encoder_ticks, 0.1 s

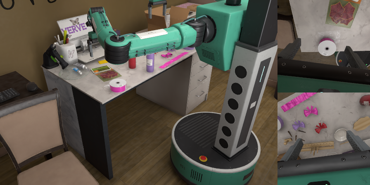R joints 106 9 -87 81 -76 98 -106, 575 60 974, 0 0 -100, 0 100 0, 110. L joints 94 89 -85 107 93 -99 18, 456 556 872, 0 0 -100, 0 -100 0, 110. Torso joints 462. Camera -682 1090 1385, 69 -48 -54, -58 -82 -1
3249,2145,1061,2975,1188,3158,846,110,3121,3057,1079,3263,3102,926,2256,110,462

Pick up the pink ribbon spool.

3249,2145,1061,2973,1188,3159,845,110,3120,3057,1079,3262,3103,926,2256,110,462
